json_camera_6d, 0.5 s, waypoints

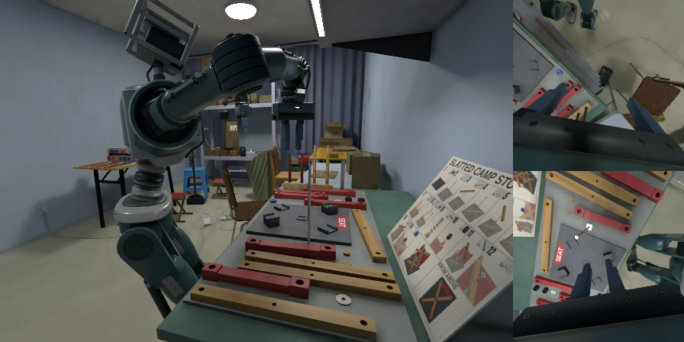R 105 -73 718, 1 98 19, -96 7 -28, 26. L -69 -203 1233, 3 98 19, -29 -18 94, 110. Base. Camera 375, -3 -98 -19
{"right": {"position": [0.105, -0.073, 0.718], "rotation": [0.292, 0.181, -0.939, -0.956, 0.069, -0.284], "gripper": 0.026}, "left": {"position": [-0.069, -0.203, 1.233], "rotation": [-0.956, 0.083, -0.282, -0.293, -0.177, 0.940], "gripper": 0.110}, "base": [0.000, 0.000, 0.000]}

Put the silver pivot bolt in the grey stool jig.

{"right": {"position": [0.144, -0.051, 0.674], "rotation": [0.603, 0.144, -0.785, -0.798, 0.129, -0.589], "gripper": 0.026}, "left": {"position": [-0.070, -0.203, 1.233], "rotation": [-0.956, 0.083, -0.282, -0.292, -0.177, 0.940], "gripper": 0.110}, "base": [0.000, 0.000, 0.000]}
